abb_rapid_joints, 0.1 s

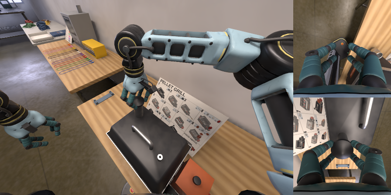R joints 113 10 -93 91 -67 91 125, 403 39 350, 0 0 -100, -71 70 0, 37, tips 19 -27 130, 19 27 130, -19 26 131, -19 -26 131. L joints 112 109 -100 136 -87 102 -2, 291 390 267, 0 0 -100, 86 -51 0, 27, tips 18 22 131, 19 -22 131, -19 -22 131, -19 22 131. Torso joints 721. Base. Head 0 47. Camera 131 2 661, 68 0 -73, 0 -100 0
T_ROB_R: MoveAbsJ [113.4,10.2,-93.4,90.7,-67.2,90.7,124.8], vmax, fine, tool0;
T_ROB_R: g_MoveTo 37.5;
T_ROB_R: Set_thumb [18.9,-26.7,129.8];
T_ROB_R: Set_index [18.6,27.0,130.4];
T_ROB_R: Set_middle [-18.6,25.9,130.6];
T_ROB_R: Set_ring [-18.6,-25.7,130.6];
T_ROB_L: MoveAbsJ [111.9,108.6,-100.1,136.1,-87.0,102.4,-2.3], vmax, fine, tool0;
T_ROB_L: g_MoveTo 27.3;
T_ROB_L: Set_thumb [18.2,21.7,130.6];
T_ROB_L: Set_index [18.6,-21.8,130.9];
T_ROB_L: Set_middle [-18.6,-22.0,130.6];
T_ROB_L: Set_ring [-18.6,22.0,130.8];
Set_torso [720.6];
Set_base [0.0,0.0,0.0];
Set_head [0.0,47.0];

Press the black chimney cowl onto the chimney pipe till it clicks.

T_ROB_R: MoveAbsJ [112.6,10.1,-94.1,91.0,-67.8,89.9,124.8], vmax, fine, tool0;
T_ROB_R: g_MoveTo 22.5;
T_ROB_R: Set_thumb [17.7,-1.4,120.8];
T_ROB_R: Set_index [20.6,-12.9,111.4];
T_ROB_R: Set_middle [-16.6,-14.2,110.6];
T_ROB_R: Set_ring [-16.6,13.2,110.7];
T_ROB_L: MoveAbsJ [111.8,108.3,-100.1,135.8,-87.0,102.3,-2.3], vmax, fine, tool0;
T_ROB_L: g_MoveTo 27.6;
T_ROB_L: Set_thumb [18.2,21.6,130.6];
T_ROB_L: Set_index [18.6,-21.7,131.0];
T_ROB_L: Set_middle [-18.6,-21.9,130.7];
T_ROB_L: Set_ring [-18.6,22.2,130.8];
